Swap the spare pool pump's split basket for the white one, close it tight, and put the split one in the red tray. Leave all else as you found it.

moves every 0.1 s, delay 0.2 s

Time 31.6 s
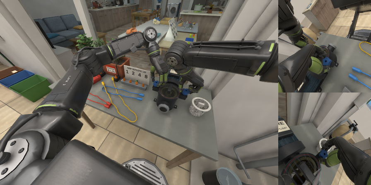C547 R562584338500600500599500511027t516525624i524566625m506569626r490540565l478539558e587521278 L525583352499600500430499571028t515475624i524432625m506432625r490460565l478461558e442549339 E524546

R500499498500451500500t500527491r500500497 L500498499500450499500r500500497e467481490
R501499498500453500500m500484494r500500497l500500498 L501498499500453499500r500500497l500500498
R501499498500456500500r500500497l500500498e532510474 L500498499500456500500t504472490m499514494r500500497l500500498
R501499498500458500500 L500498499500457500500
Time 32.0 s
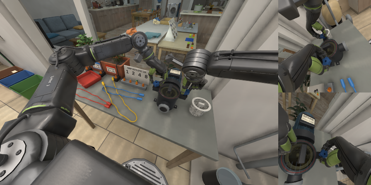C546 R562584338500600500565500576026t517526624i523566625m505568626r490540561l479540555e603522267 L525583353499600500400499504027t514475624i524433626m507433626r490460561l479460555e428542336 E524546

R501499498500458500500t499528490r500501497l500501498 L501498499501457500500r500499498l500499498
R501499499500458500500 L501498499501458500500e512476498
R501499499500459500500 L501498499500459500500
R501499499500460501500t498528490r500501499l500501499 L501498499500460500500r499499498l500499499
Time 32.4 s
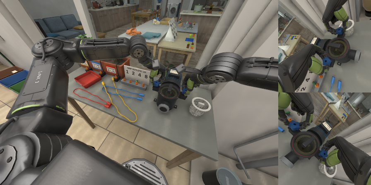C546 R562584338500600500497500600026t517526624i523566625m506568626r490541557l478541552e614528257 L525583353499600500422500437027t515475624i524433626m506433625r491459558l479459552e429533334 E524546

R501499500499460501500 L501499499500460500500e531484502
R501498500500460500500e505536507 L501499499500460500500
R501498500500459500500r499501499e500548515 L501499499500459500500r500498499
R502498501500455501500e491546523 L501499499499455500500
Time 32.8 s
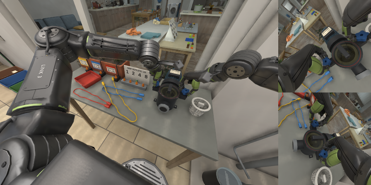C546 R562584338501600500447500585026t517525624i523565625m506568626r490542557l478542551e618539257 L525583353500600500465500406027t514475624i524433626m506433625r490459556l478458551e441526335 E524546

R502499501499451501500 L501499498499450500500
R502499501499448500500 L501499498499447500500e551487491
R501499501500449500500 L501499498500449500500e548481484
R501499501500466501500t497528490r500501500 L501499498500466500500
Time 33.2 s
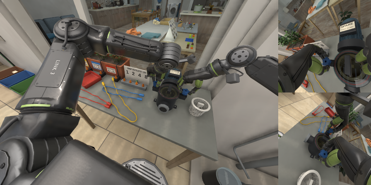C546 R562585337500600500405500531026t517526624i524566625m506568626r490542556l478542551e611553269 L524584353500600500534500406027t514475624i524433626m506433625r490457556l478458551e460522333 E524546

R500499501500486501500 L501499498499487500500e513496495
hold
hold
R500499501500500499500t497523493i499490497m500488496 L501499498499499500500t504477493i498512496m500512495
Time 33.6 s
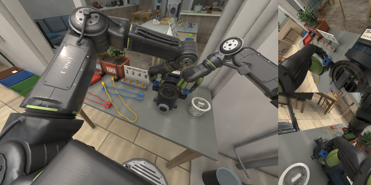C546 R562584337499600501400499491026t517526624i524566625m506568626r490543556l478542551e605552274 L524583353499600501568501427027t514475624i524433626m506432625r490457556l478458551e468518330 E524546

R500499501500499499500t498509498i500496499m500495499 L501499498499498500500t502491498i499505499m500505499
R500499501500500500500t500499500i500501500m500501500 L501499499499500499500t500501500i500499500m500499500
R500499501500505500500t500497500i499503500m500503500 L501499499499505499500t500503500i500497500m500497500
R500499501500525500500t499495500i499504500m500504500 L501499499499524500500t500504500i500496500m500496500
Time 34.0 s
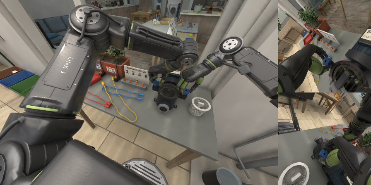C546 R562584337500600501401500489028t517525624i524566625m506569626r490543556l478542551e604552275 L524583353499600501569501428028t514475624i524432626m506432626r490457556l478458551e468518330 E524546

R499499500500544500500t498493500i499507500m500507499r500500503l500500502e528497471 L500499499500543500500t501507500i500493499m500493499r500501502l500500502
R499498498500551501500t498495500i500506500m500504499r500498506l501498505 L499499498500551500500t501504500i500495499r500502506l500501504e456498504
R498498498500551501500t499498500r500499504l501497504 L498498498500550500500i500498500m500498500r500501504
R498498499500548501500t499501500i500501500r500497504l501498504 L498499499500547500500l501502505
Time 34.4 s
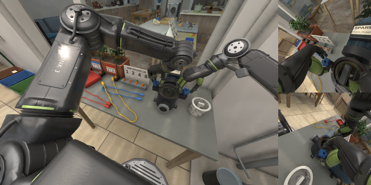C546 R562584338501600501406501533041t516519625i523573626m506575626r490543558l478542552e614550264 L525582353500600500531500405040t514481624i524426625m506425625r490458557l478458552e455517331 E524546

R498499500500545501500i500499500r500498504l500500503 L498500500500545500500r500502504l500501503e458513502
R499499500501544501500 L499499500500543500500m500501500
R499499499501543501500l500500502e498488500 L499499499500542500500l500500502
R500498499500544501500r500501501 L499500499499543500500r500500502
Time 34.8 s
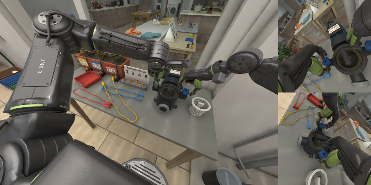C546 R562584338500600500450500587042t515519625i524575626m506575625r490540564l478540558e618544257 L525583353499600501462500408042t515482624i524425626m506425626r490460563l478460557e437522332 E524546

R500498500500543501500r500501501 L499499500500542499500
R499498501501541500500 L499499501500540499500
R499499500501541500500 L499499500500540500500r500499501l501501501
R500499500500542501500 L499499500500542500500e502531509
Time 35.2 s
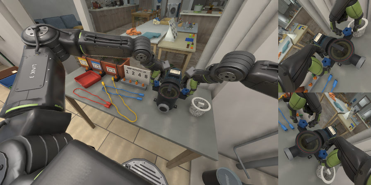C546 R562584338500600500519500598041t515519625i524575626m506575625r490540566l478539559e614539262 L525583353500600500411500455041t515482624i524425626m506425626r490460565l478460559e427531333 E524546

R500499500500543501500 L500499499500543500500e509542512
R500499500500545501500e467490528 L499500499500545500500
R500500499499549500500e460478526 L499500499501550500500
R500500498499551500500e454468522 L500499499501552500500
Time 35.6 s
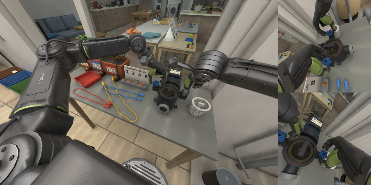C546 R562584338499600501569500572041t515519625i524575626m506575625r490540566l478539559e602535273 L525583353500600500400500509041t515482624i524425626m506425626r490460566l479461560e431545337 E524546

R500499498500553500500e451469518 L501499498500554500500
R501499498500542500500t500512500i500488500m500488500e461480513 L501499497500543500500t500489501i499513500m500512500
R501499499500522500500 L501499498501522500500e524504502
Rt500505500i500498500m500495500 Lt500489500i500507500m500506500
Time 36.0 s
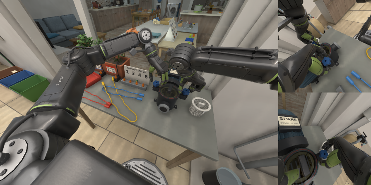C546 R562584338500600500600500505040t515519625i524574626m506575625r490540566l478539559e584523281 L525583352500600499435501576040t515481624i524425626m506426626r490460566l479461560e448548340 E524546

R499499498500499500500t501507498i499500499m500498498r500500499 L500499499501499501500t500494498i499505498m500503498
R499499498500486500500t502518494i499494497m500493496r500500497l501500498 L500499499500486501500t501483495i499510497m500508496r500500497l500500498
R500499499500465500500t503527490i498487496m499487494 L500500500500465501500t502473490i498515495m499513494
R501498499500451500500t502525491r500500497l501500497e533492477 L500499500501451500500t504470490i498516495m499514495r500500497l501500497e455496494
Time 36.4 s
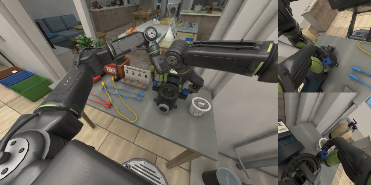C546 R562584338500600500600500497029t515526625i524569626m506571626r490540565l478539559e584522280 L525582352500600500441500581029t515476625i524432626m506432626r490460566l479461560e448549340 E524546

R501498498500448500500t501526491i499486496m500485495r500500497 L500498499501447500500t504472490m499514495r500500497
R501498499500450500500l501500498 L500498499501449499500i497517495r500500497l501499497e465483490
R501498499500453500500t499526491m500486495r500500497l500500498 L500498500500453499500m500514494r500500497
R501498499500456500500l500500498e532510474 L500498499500455499500r500500497l500500498
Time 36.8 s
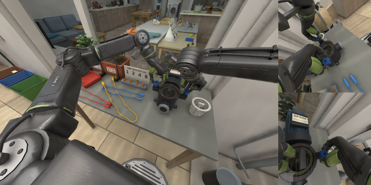C546 R562584338500600500578500562026t517527624i524567625m506569625r490540561l479539556e599521270 L525583353499600500403499524026t514474624i525433626m506432625r490460562l479461556e431545337 E524546

R501498499500457500500 L500498499501457500500l500500498e494479494
R501498499501457500500r500501498l500501498 L500498499500458500500m500513495r500499497l500500498
R501498499500458501500 L501498499500458500500e511476498
R501498499500459500500 L501498499500458500500l500499498
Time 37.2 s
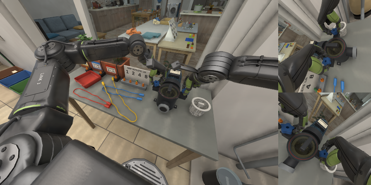C546 R562584338500600500523500597026t517526624i525566625m506569625r490540559l479540554e612526260 L525583353499600500409500459026t515474624i525433626m506433625r490460559l479460553e427537335 E524546

R500499499500460500500t498527490r500501499l500501499 L500498499500459500500e525480501
R500499500500460501500 L500498499500460500500r499499499l500499499
R500498500500460501500e505530505 L500499499500460500500
R501498501500460501500i498489497r499501499l500501499e500542514 L501499499500459500500
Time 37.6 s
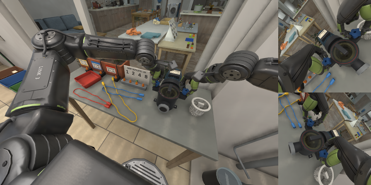C546 R562584337501600500462500593026t516526624i524566625m506569625r490541557l478541552e617535256 L524583353500600500450500413026t514475624i525433626m506433625r491459557l479459551e436528335 E524546

R501498501500455500500e491545524 L500499499500455500500t505472490r500498499l500499500
R501498501500451500500 L500499499499451500500e547491497
R501498501500448500500 L501499498499448500500e550486492
R501498501500447500500t498523492i498490497m500489496r500501500 L501499498500448500500t504476493i497514496m500511496e549481486
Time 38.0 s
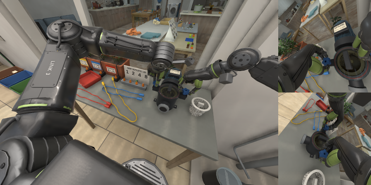C546 R562584337501600500414500551026t517526624i524566625m506569625r490542556l478542551e614550264 L524583353500600501513501401026t514475624i525433626m506433625r490457556l478458551e454523335 E524546

R500498501499463501500t499510498i499496499m500495499 L501499498500464500500t502490498i499506499m500505499e533487488
R499498501499485500500t500499500i500501500m500501500r500499500 L501499498499484500500t500501500i500499500m500499500
Rt499497500i500502500m500502500r500499500 Lt500503500i500498500m500498500
R499499500500502500500t498495500i500504500m500504500 L500500498499503499500t501505500i500496500m500496500
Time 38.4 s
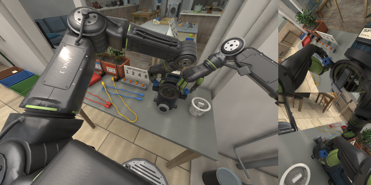C546 R562584337499600500400499491028t518526624i524568625m506570625r490543556l478542551e604551274 L524583353499600501568502427028t514475624i525432626m506432626r490457556l478458551e468518330 E524546

R499499499500520500500t498493500i500506500m500506500r500499504l501498503 L500500499499521500500t501507500i499492499m500493499r500500503l501502502
R499499499500541500500t498495500i499505500m500503500l500499503 L500499499500541500500t501504500r500502506l500501503e468496503
R499498498500551500500l500499503 L499498498500550499500i499497499m500498499r500504505l501502506
R498497498500552500500t499500500r500499505l501497503e524488469 L498498498500551500500i500501500m500501500r500502505l500501504e453503504
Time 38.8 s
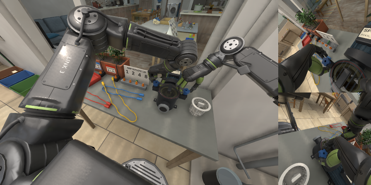C546 R562584338500600500401500511040t516519624i525573625m506575625r490541558l478541553e610551268 L525583353499600500552501415041t514481624i524425626m506425625r490457557l478459552e461517330 E524546

R498498499501550501500l501498504e517480474 L498499500500549500500i500502500r500499503l500500502
R498499500501546501500r500500504 L499499500500546500500t500499500r500499503l500500502
R499500500500544501500r500500502 L499500500500543500500r500500502l501501502
R499499500500544501500r500500502l500500502e497477498 L499499500500543500500l501501502e464517500
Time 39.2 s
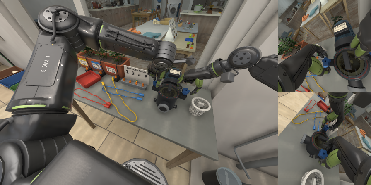C546 R562584338500600501435500576042t515518624i524575625m506575625r490540564l479539557e618544258 L525583353499600500479500402041t515482624i524425625m506425625r490459563l478460557e441520333 E524546

R499498499501544501500e491474504 L499499500499543500500r500501501
R499498499501543500500 L499499500500542499500l500500501
R500499500500541500500 L499499500500541499500r500500501
R500499501500540501500e479485521 L499499500500540500500
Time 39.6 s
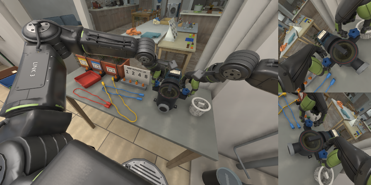C546 R562584338500600500495500600042t515519624i524575625m506575625r490540566l478539559e615534259 L525582353499600500424499435041t515481624i524425625m506425625r490460565l479461559e428528333 E524546

R500499500500542501500 L500499500500541500500e501531509
R500499499500543500500 L500499499500543500500e508542512
R499499499500545500500 L499501499500546500500e518539512
R500499500500548501500 L499500499500548500500
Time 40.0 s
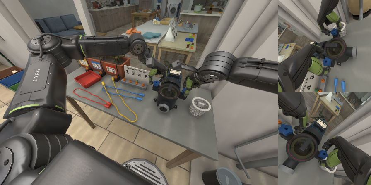C546 R562584338500600500555500584042t515519624i524575625m506575625r490540566l478539559e605528269 L525582353500600500400500491040t515481624i524425625m506425625r490460566l479461560e428542336 E524546

R500499499500552501500e460496528 L500499498501552500500
R500501498499553500500e454485523 L501499498501554500500
R500499498500544499500t500511500i500490500m500489500e458481515 L501499498500545500500t500490500i500510500m500510500
R500498498501524499500t500512500i500488500m500488500 L501499498500524500500t500488500i500512500m500512500
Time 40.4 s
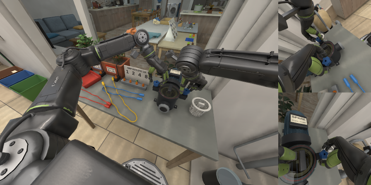C546 R562584338499600500597501525042t515519624i524575625m506575625r490540566l478539559e588524279 L524582353500600500421500561040t515481624i524425625m506425625r490460566l479461560e444548340 E524546

R500499498500507500500t500505500i500495500m501496500 L500499498501507501500t500495500i500505500m500505500
Rt501505498i500501499m500498497r500500499 Lt501491497i499502498m500502498r500500499l500500499
R500500498500488501500t501516495i499497498m500493496r500500497l501501498 L500499499501488501500t502480494i498507497m500507496r500500497l501500497
R500499499500467500500t502526491i498490497m499487495e521492485 L500499499501467500500t503472490i498511496m499511495
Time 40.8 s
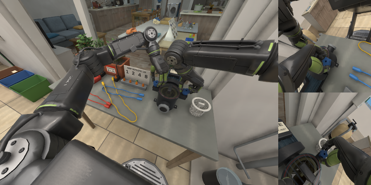C546 R562584338500600500600500493030t515524625i524568625m507571626r490540566l478539559e582522281 L524583352500600500444500583029t515476625i524432625m506431625r490460566l479461559e450549340 E524546

R501498498500452500500r500500497l501501497 L500498499501452500500t503474492i498512497r500500497l501499497
R501498498500448500500t501525491i499488497m500485495r500500497 L500498499500448500500t503474491i498514496m500513495r500500497l501500497
R501498499500449500500r500500497l501500498e537501473 L501498499500449499500r500500497l500500498e465484490
R501498499500453500500r500500497l500500498 L501498499501453499500r500500497l500500498
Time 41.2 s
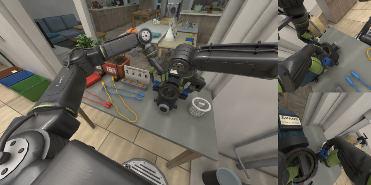C546 R562584338500600500585500553027t517527624i523567625m506569625r490540562l479540556e595520273 L525583352499600500406499534027t515473624i524431625m506431625r490460562l479461556e435548338 E524546

R501498499500455500500t499526491l500500498 L501498499500455499500r500500497l500500498e485479492
R501498499500457500500r500501497l500500498 L501498499500456499500
R501498499500458501500 L501498499500458500500t503474491r500499498l500499498
R501498499500458501500r500501498l500501498e522516480 L501498499500459500500e511477498
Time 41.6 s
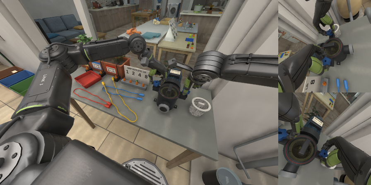C546 R562584338500600500532500595027t517527624i524567625m506569625r490540559l479540554e608524262 L525583353500600500406500467027t515474624i525432625m507432625r491460559l479461553e426539335 E524546

R501498499500459501500 L501498499500459500500
R501499499500459500500 L501498499500459500500i498513497r499499499l500499499
R500498500500460500500r500501499l500501499 L501498500500459500500e530482502
R500498501500460501500e506534506 L501498500500459500500
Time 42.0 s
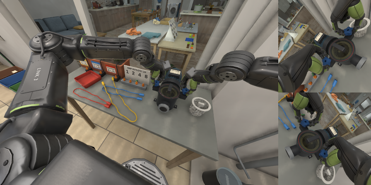C546 R562584337500600500478501598027t517527624i524567625m506569625r490541557l478541552e616531256 L524583353500600500436500423027t514474624i525432625m507432625r491459557l479460552e433530335 E524546

R500498501501460501500e501547515 L501498499500459500500r500499499l500499500
R501497501500456501500i498490497r499502499e492548523 L501498499500455500500
R501498501500451500500 L500499500500450500500
R501498501500448500500 L500499499499448501500t506473491i497513496e550488494
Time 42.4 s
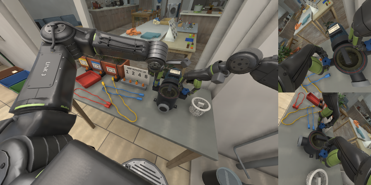C546 R562584338501600500426500567027t517526624i524566625m507569625r490542556l478542551e616548261 L524583353500600500492500400026t513474624i525432625m507431625r490458556l478458551e448524335 E524546

R501498501499447500500 L500499499499447501500e551476484
R500498501499461501500t497526491m499487495 L500499499500461500500e538479484
R500498500500484501500 L500498498500484500500
R499498500 L500499498499496500500
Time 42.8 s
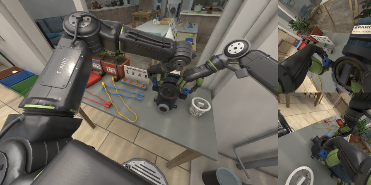C546 R562584338500600500400500499027t518526624i524567625m507569625r490543556l478542551e605552274 L524583353500600501562501422027t514474624i524432625m507431625r490458556l478458551e467517330 E524546

R499498500500500499500
Rt496523492i499490497m500488496 Lt504476492i498512497m499512496r500499500
R499498501500499500500t498511497i500495499m500494498 Lt502489498i499506499m500505499
Rt500499500i500501500m500501500 L500499499500499500500t500501500i500499500m501500500r500501500
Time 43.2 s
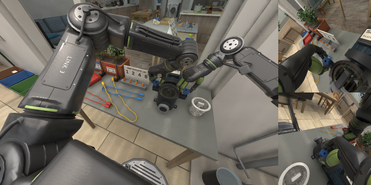C546 R562584337499600501400500491026t518527624i524567625m506569625r490543556l478542551e605552274 L524583353500600501568501427027t514474624i524432625m506431625r490458556l478458551e468517329 E524546

Rt500497500i499503500m500502500 L500499499t500503500i500498500m501498500r500501500
R499498500499502499500t499496500i499504500m500504500 L500499499499501500500t500504500i500496500m500496500
R499499500499517499500t498493500i500506500m500506500r500499502l500499501 L500499499499517500500t501507500i499495500m500494500r500501502l500501501
R499499499500538500500i500506500m500503500r500498506l500499503 L499499499500537500500t501505500i499495500m500494500r500501504l501502505e471496503
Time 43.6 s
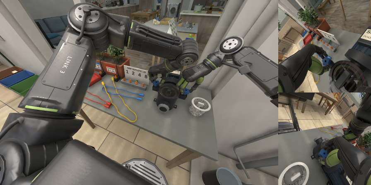C546 R562584338499600501400499490032t518524624i524570625m506571625r490543556l478542551e604551275 L525583353500600501569501427032t514476624i525429625m507429625r490458556l478458551e468517329 E524546

R499498497501549500500t498497500i500502500r500499504 L498498499501548500500i499498500m500498500l500501503
R498498497501551500500r501497504l501498506 L498498498500550500500m500501500r500501506l501502503e455502504
R498498499501549501500r500498504 L499499499500548500500i500501500l501501504
R498499500500546501500l500500503 L499499500500546500500r500500504
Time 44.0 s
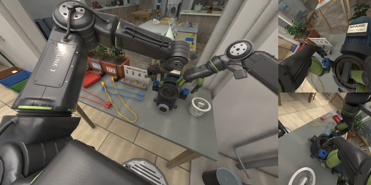C546 R562584338501600500415501553042t516518624i524575625m506575625r490541561l478540555e615550262 L524583353499600500511500401042t515481624i523425625m507424625r490459561l478460555e452516331 E524546

R499499500500544501500r500500502l501500502 L499499500500544500500r500500502l500500503e459515502
R499499500501544501500r500500502 L498499500500543499500r500500502
R499498500501544501500e495492506 L498499500500543499500
R499498500500542501500r500501501 L499499500500542500500
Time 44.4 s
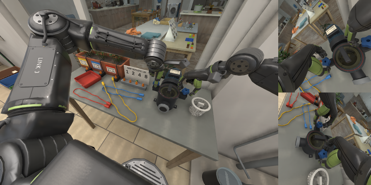C546 R562584338500600500467500594042t515518624i523575625m506575625r490540565l479539559e618543257 L525582353499600500445500416041t515482624i524425625m507425625r490460566l479461559e434523332 E524546

R500498500500541501500 L500500500500541500500
R500498500501541501500 L500500500500540500500
R499498500501541500500 L499499500500540500500
R499500500500540500500e474484524 L499499499500540500500
